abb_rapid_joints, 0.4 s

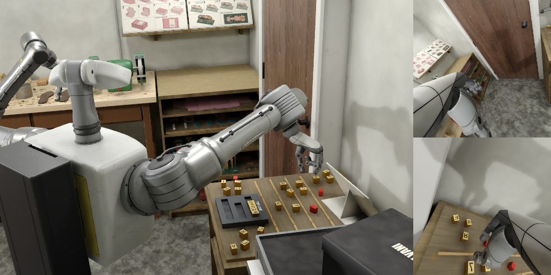R joints 100 33 -116 51 -89 81 -76, 770 -228 80, -6 -2 -100, 34 -94 0, 15, tips 15 28 134, 16 72 136, 7 47 80, -11 43 71. L joints -16 82 64 124 96 -101 25, 381 558 338, 0 0 -100, -100 0 0, 104, tips 9 10 133, 25 -112 135, 6 -113 135, -11 -113 131. Torso joints 685. Camera -527 -881 823, 70 60 -39, 64 -77 -5
T_ROB_R: MoveAbsJ [100.3,33.2,-115.6,50.6,-88.6,81.3,-75.7], vmax, fine, tool0;
T_ROB_R: g_MoveTo 14.9;
T_ROB_R: Set_thumb [14.9,28.5,134.2];
T_ROB_R: Set_index [16.2,72.3,135.6];
T_ROB_R: Set_middle [7.2,46.9,80.3];
T_ROB_R: Set_ring [-10.9,43.2,71.3];
T_ROB_L: MoveAbsJ [-16.0,82.2,64.1,124.3,95.6,-100.6,25.2], vmax, fine, tool0;
T_ROB_L: g_MoveTo 103.7;
T_ROB_L: Set_thumb [8.8,9.9,133.1];
T_ROB_L: Set_index [24.9,-112.5,134.8];
T_ROB_L: Set_middle [6.5,-112.6,135.3];
T_ROB_L: Set_ring [-11.4,-113.3,131.3];
Set_torso [685.0];

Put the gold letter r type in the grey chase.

T_ROB_R: MoveAbsJ [98.7,38.2,-114.0,54.8,-94.9,64.3,-90.5], vmax, fine, tool0;
T_ROB_R: g_MoveTo 14.7;
T_ROB_R: Set_thumb [14.9,27.7,134.2];
T_ROB_R: Set_index [16.2,72.1,135.1];
T_ROB_R: Set_middle [7.1,46.9,80.4];
T_ROB_R: Set_ring [-10.9,43.2,71.4];
T_ROB_L: MoveAbsJ [-16.1,82.2,64.1,124.2,95.5,-100.6,25.0], vmax, fine, tool0;
